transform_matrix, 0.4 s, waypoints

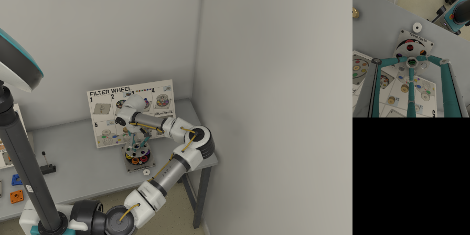R 555 -165 97, 0 0 -100, -25 97 0, 32, tips 0 -20 199, 20 12 199, -20 12 199. Base. Camera -454 -385 1531, 64 3 -76, 8 -100 4
matrix: -0.967 -0.255 0.002 0.555 -0.255 0.967 0.003 -0.165 -0.003 0.003 -1.000 0.097; gripper: 0.032; thumb: 0.000 -0.020 0.199; index: 0.020 0.012 0.199; middle: -0.020 0.012 0.199
base: 0.000 0.000 0.000

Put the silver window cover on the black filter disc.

matrix: -0.967 -0.254 0.004 0.556 -0.254 0.967 0.003 -0.168 -0.005 0.002 -1.000 0.089; gripper: 0.017; thumb: 0.000 0.002 0.191; index: -0.007 -0.004 0.188; middle: 0.007 -0.004 0.188
